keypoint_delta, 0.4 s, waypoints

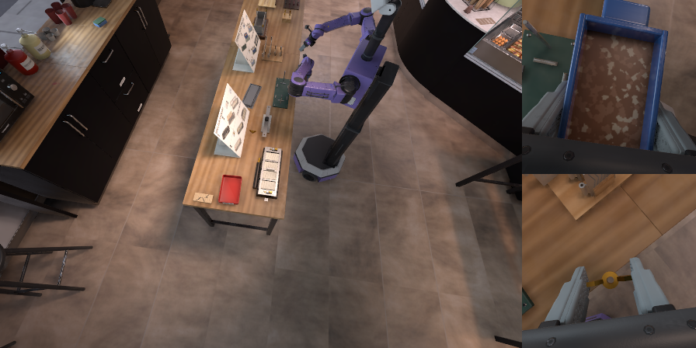R 396 1198 1712, -38 88 29, 60 0 80, 49. L 366 1198 1387, 6 87 49, 99 0 -13, 85. Base. Camera 1367, 4 91 42, 100 -4 0

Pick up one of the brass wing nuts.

R501499499505500509493500493 L372573496488500501508497501 B500500500
